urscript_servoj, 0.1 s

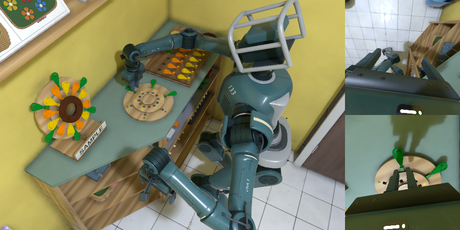R joints 86 16 -78 65 -98 97 74, 567 -80 850, 1 1 -100, -42 -91 -1, 20. L joints 146 96 -122 117 -83 113 -90, 309 445 935, 0 -1 -100, 91 -40 0, 110. Torso joints 263. Base. Camera 192 827 1840, 12 -61 -78, -97 -23 3
servoj([1.4983, 0.2708, -1.3687, 1.1390, -1.7141, 1.6939, 1.2896]) # right
rq_move(209) # right
servoj([2.5557, 1.6716, -2.1319, 2.0355, -1.4429, 1.9809, -1.5671]) # left
rq_move(0) # left
set_torso([0.263])
set_base([0.000, 0.000, 0.0000])

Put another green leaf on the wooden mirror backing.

servoj([1.5058, 0.3483, -1.3562, 1.2173, -1.6981, 1.7165, 1.2730]) # right
servoj([2.5560, 1.6711, -2.1316, 2.0363, -1.4423, 1.9812, -1.5659]) # left
